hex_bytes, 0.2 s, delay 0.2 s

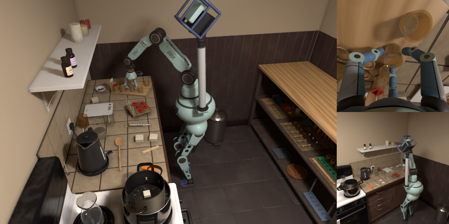R -332 1065 1908, -1 100 0, -25 0 -97, 46, tips 0 -31 147, 27 16 147, -27 15 147. Base. Camera 2034, -1 57 82, 100 2 0

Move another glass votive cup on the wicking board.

800800800800800800D1E8007EE7F680B80A7F77F28017F4800800800
